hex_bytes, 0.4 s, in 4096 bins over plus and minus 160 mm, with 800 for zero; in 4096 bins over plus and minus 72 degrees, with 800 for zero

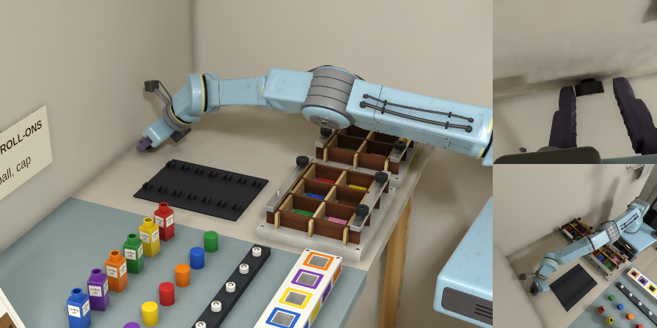R -206 837 1642, -62 72 30, -44 0 -90, 34. Camera 855, 0 48 88, 100 -1 0

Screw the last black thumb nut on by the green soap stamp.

7FE7F77FC8027F47FEFD5
